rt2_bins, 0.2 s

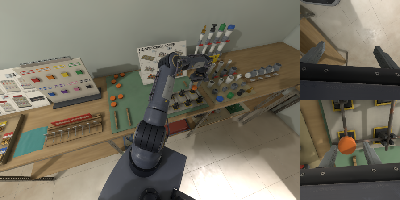R -72 -764 86, -2 2 -100, 77 64 0, 58. L 315 362 264, 0 0 -100, 0 100 0, 110. Base. Head -66 54. Camera 0 -69 745, 24 -53 -81, -91 -41 0

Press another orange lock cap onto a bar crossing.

0 153 142 137 127 128 117 120 128 128 128 128 128 128 0 128 128 128 128 128
